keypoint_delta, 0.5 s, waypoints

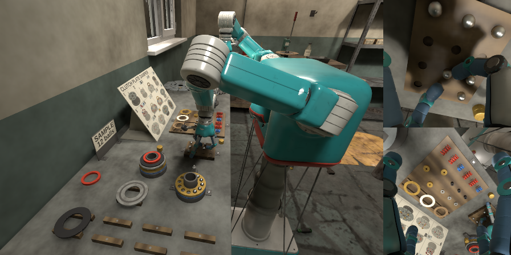R 163 214 993, 0 100 0, -12 0 -99, 126, tips 0 -72 123, 71 0 123, 0 71 123, -71 0 123. L 58 487 654, 0 100 -1, -80 0 60, 20, tips 0 17 111, 94 0 110, 0 -16 111, -93 0 112. Camera 1366, 0 51 86, 100 -1 0

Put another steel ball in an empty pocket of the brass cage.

R500501501500500498500499498i501500500m500501500r499500500 L498514500512499493491499508t500493500i502500498m500507500r497500497
